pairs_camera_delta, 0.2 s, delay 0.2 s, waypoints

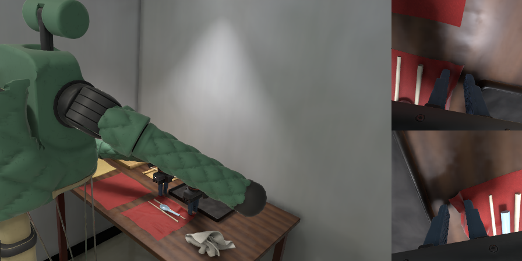R -15 385 1617, -9 93 36, -66 21 -72, 25. L -171 321 1747, -9 93 35, 66 -21 72, 23. Base. Camera 957, 9 -93 -35

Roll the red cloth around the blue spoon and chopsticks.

R: position x=-1 y=+11 z=+4 rotation rx=-0.3 ry=+0.0 rz=+0.1 grip=-3 | L: position x=+1 y=+11 z=+6 rotation rx=+0.1 ry=+0.1 rz=-0.2 | base forward=+0 left=+0 turn_left=+0.0
